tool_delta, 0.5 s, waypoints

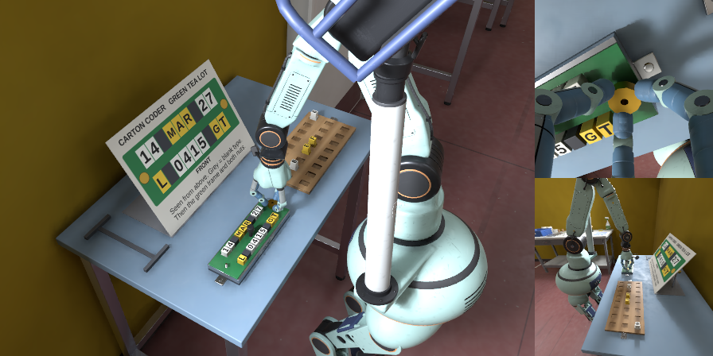R 11 1001 910, 0 100 0, 100 0 0, 21, tips 0 -17 146, 16 10 146, -17 9 146. Base. Camera 1049, 0 71 71, 100 0 0

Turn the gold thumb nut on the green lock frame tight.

R500501495499500447507t500496501i504502501m496502500
